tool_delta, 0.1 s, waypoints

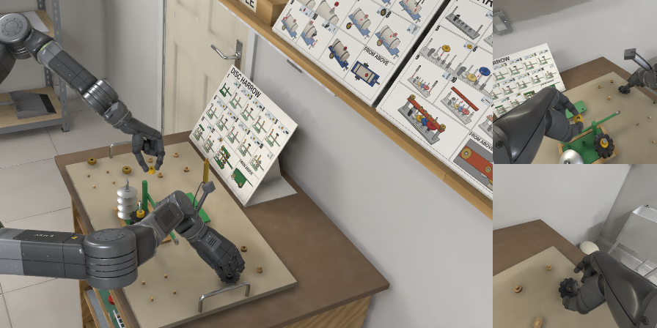R 56 1074 1122, 25 91 34, 80 0 -60, 34, tips 15 13 125, 15 81 126, 6 43 74, -10 40 66, -22 39 59. L -167 937 1321, 17 91 -38, -92 0 -40, 5, tips 15 -34 124, 15 -62 125, 7 -45 62, -10 -43 56, -22 -41 51. Base. Camera 1157, 5 56 82, 100 -9 0

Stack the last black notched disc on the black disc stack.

R498500505500500500499t500500500i500500500m500500500r500500499l500499499 L495511482508500484495t501491497i502509497m500500500r500501500l501500500 B500500500
